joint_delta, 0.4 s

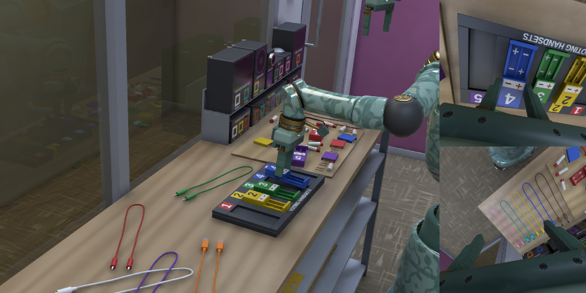R joints 140 38 -105 99 -99 117 -151, 479 -185 1110, 0 0 -100, 19 98 0, 110. L joints 127 101 -121 109 108 -100 50, 368 556 859, 5 10 -99, -17 98 9, 41. Torso joints 244. Base. Camera -379 1810 1555, 56 -73 -40, -78 -62 4

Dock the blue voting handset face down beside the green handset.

L496495493494492516493492 B500500500
